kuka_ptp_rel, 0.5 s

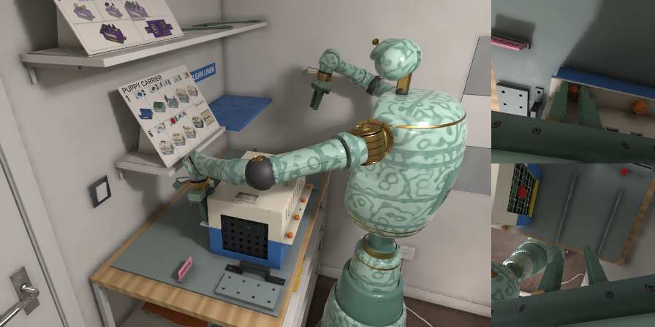R joints 90 44 -61 108 -133 129 148, 442 -183 1278, 16 19 -97, 77 -64 0, 31. L joints 77 60 -87 67 121 -101 59, 469 481 1025, -12 -3 -99, 36 -93 -1, 16. Torso joints 459. Base. Camera -286 1128 1728, 59 -67 -45, -76 -65 -1

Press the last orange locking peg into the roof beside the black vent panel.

R: PTP_REL {A1 -0.15, A2 0.37, A3 0.22, A4 0.47, A5 0.12, A6 -0.02, A7 0.11}
L: PTP_REL {A1 0.96, A2 0.87, A3 0.06, A4 1.66, A5 0.53, A6 -1.28, A7 1.38}
L: GRIP(0.3)
